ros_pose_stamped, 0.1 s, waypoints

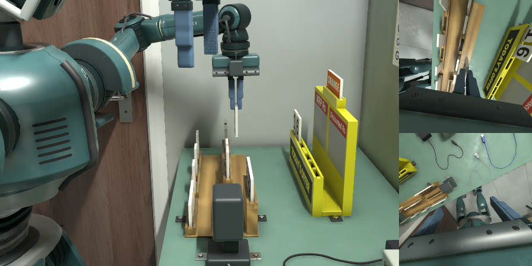R 352 -8 398, 0 0 -100, 0 -100 0, 110. L 295 466 203, 1 -1 -100, 96 27 1, 5. Base. Camera 560 -674 495, -29 91 -30, 96 29 -3
right_pose: {position: {x: 0.3520, y: -0.0075, z: 0.3983}, orientation: {x: -1.000, y: 0.000, z: -0.001, w: 0.001}}
right_gripper: {position: 0.1100}
left_pose: {position: {x: 0.2950, y: 0.4656, z: 0.2032}, orientation: {x: 0.606, y: 0.795, z: 0.001, w: 0.006}}
left_gripper: {position: 0.0052}
base: {forward: 0.0000, left: 0.0000, turn_left: 0.000}

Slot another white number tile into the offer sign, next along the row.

right_pose: {position: {x: 0.3521, y: -0.0076, z: 0.3983}, orientation: {x: -1.000, y: 0.000, z: 0.000, w: 0.001}}
left_pose: {position: {x: 0.3222, y: 0.4798, z: 0.2005}, orientation: {x: 0.606, y: 0.795, z: 0.000, w: -0.004}}
left_gripper: {position: 0.0002}
base: {forward: -0.0007, left: 0.0001, turn_left: 0.001}
